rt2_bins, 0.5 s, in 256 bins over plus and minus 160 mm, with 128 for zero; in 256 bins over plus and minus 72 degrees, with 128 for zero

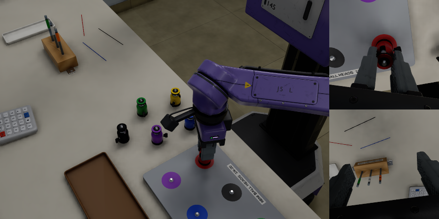R 553 -294 289, 0 0 -100, 0 100 0, 94. L 563 200 62, 0 0 -100, -42 -91 0, 24. Camera 889 560 741, -35 -57 -75, -84 54 -2

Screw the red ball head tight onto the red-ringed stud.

0 128 128 128 128 128 128 0 128 128 128 128 128 74 207
